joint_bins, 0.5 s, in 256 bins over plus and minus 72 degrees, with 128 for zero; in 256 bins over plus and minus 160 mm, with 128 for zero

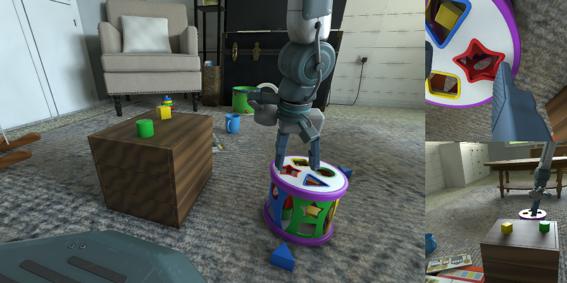R joints 25 108 56 38 9 -71, 542 -216 191, 18 2 -98, -15 99 -1, 66. Torso joints 15. Camera 70 -179 443, 87 28 -40, 31 -95 1

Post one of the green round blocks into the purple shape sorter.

124 111 153 124 118 141 187 128
